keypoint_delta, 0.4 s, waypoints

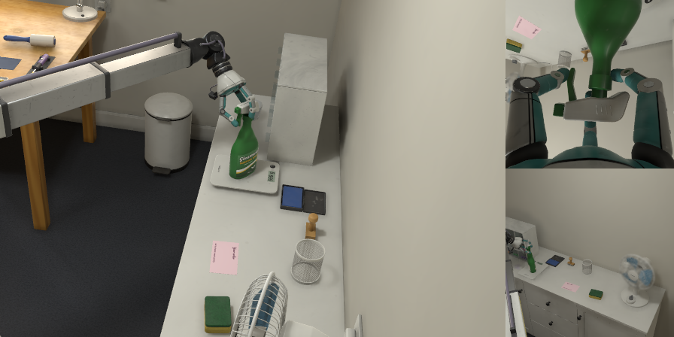R 93 1013 1626, 53 66 -54, 83 -29 47, 50, tips 0 -41 146, 34 22 146, -15 10 144. Camera 2077, 7 60 80, 99 -11 0

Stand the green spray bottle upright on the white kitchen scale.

R499498500513496507488505493t500505499i491495498m502500499
